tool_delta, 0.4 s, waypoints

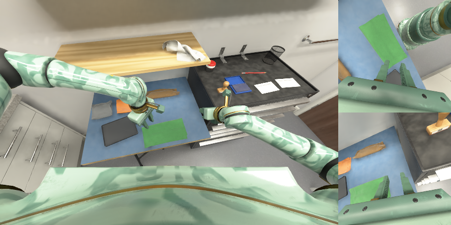R 184 483 315, -19 75 63, 98 12 15, 31. L -94 472 237, 11 99 -6, -50 1 -87, 30. Base. Head 0 58. Camera 1484, 0 85 53, 100 0 0

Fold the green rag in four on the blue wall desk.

R468505495496481493500 L500500501 B500500500
